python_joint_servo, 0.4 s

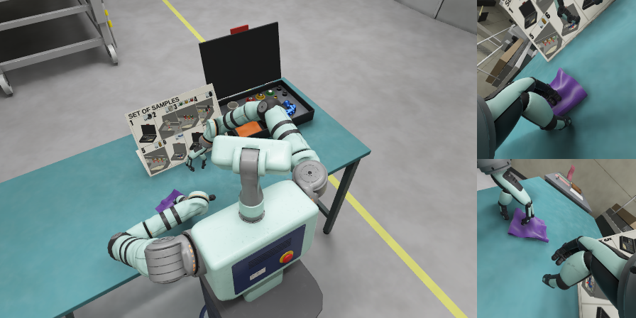R joints 102 35 -125 72 -13 40 96, 526 -52 77, -17 5 -98, 26 97 0, 30, tips 12 18 104, 17 61 105, 4 60 105. L joints 48 31 -72 118 59 -136 152, 398 78 18, 9 3 -100, -94 -33 -9, 34, tips 13 -16 104, 18 -62 105, 3 -62 105. Torso joints 287. Base. Camera -364 270 1180, 57 -34 -75, -51 -86 0
right.servo_j([1.772, 0.612, -2.175, 1.260, -0.229, 0.696, 1.684])
right.gripper.move(0.030)
right.move_thumb(0.012, 0.018, 0.104)
right.move_index(0.017, 0.061, 0.105)
right.move_middle(0.004, 0.060, 0.105)
left.servo_j([0.840, 0.544, -1.256, 2.064, 1.034, -2.368, 2.655])
left.gripper.move(0.034)
left.move_thumb(0.013, -0.016, 0.104)
left.move_index(0.018, -0.062, 0.105)
left.move_middle(0.003, -0.062, 0.105)
torso.move(0.287)
base.move(0.000, 0.000, 0.000)

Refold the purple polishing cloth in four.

right.servo_j([1.771, 0.611, -2.175, 1.256, -0.229, 0.698, 1.683])
left.servo_j([0.840, 0.545, -1.270, 2.047, 1.008, -2.333, 2.642])
